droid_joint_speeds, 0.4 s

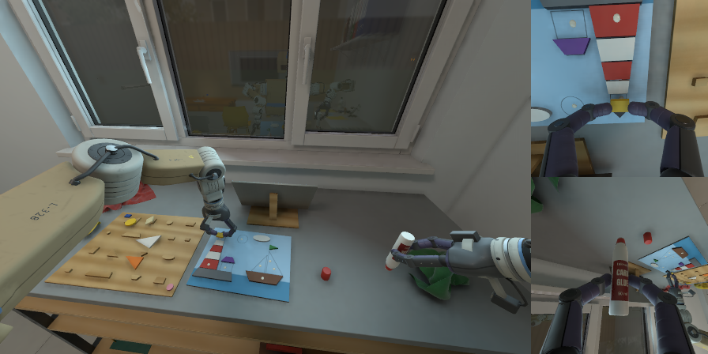R joints 110 65 -99 129 -49 -7 21, 443 -218 192, 51 48 -71, -68 73 0, 19, tips 0 -18 146, 0 18 146. L joints 100 20 -120 61 -68 19 48, 502 288 24, 0 1 -100, -10 100 0, 20, tips 0 19 130, 0 -17 131. Torso joints 414. Base. Head 14 31. Camera 118 21 545, 82 21 -53, 25 -97 0

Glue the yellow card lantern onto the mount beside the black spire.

[0.00, 0.00, 0.00, 0.00, 0.00, 0.00, 0.00, 0.97, 0.000, 0.000, 0.000, 0.000, 0.000, 0.000, -0.04, 0.01, 0.02, 0.00, 0.02, -0.02, 0.03, 0.96, 0.000, 0.000, 0.000, 0.000, 0.004, -0.005, 0.000, 0.000, 0.000, 0.000, 0.00, 0.00]
